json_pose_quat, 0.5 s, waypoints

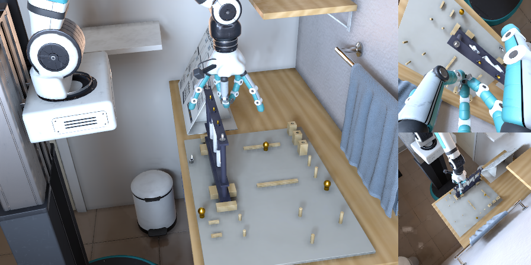R 457 -32 1071, 0 0 -100, 37 93 0, 10, tips 0 -12 145, 89 -29 145, 8 10 146, -8 11 145, -90 -29 145. Camera 199 -989 1635, 15 82 -55, 97 -22 -6
{"arm": {"position": [0.457, -0.032, 1.071], "rotation": [0.001, 0.186, 0.982, 0.002], "gripper": 0.010, "thumb": [0.000, -0.012, 0.145], "index": [0.089, -0.029, 0.145], "middle": [0.008, 0.010, 0.146], "ring": [-0.008, 0.011, 0.145], "little": [-0.090, -0.029, 0.145]}}

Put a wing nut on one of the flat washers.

{"arm": {"position": [0.430, -0.052, 1.062], "rotation": [0.000, -0.152, 0.988, 0.002], "gripper": 0.000, "thumb": [0.000, -0.003, 0.140], "index": [0.090, -0.030, 0.145], "middle": [0.002, 0.003, 0.140], "ring": [-0.001, 0.003, 0.140], "little": [-0.089, -0.029, 0.145]}}
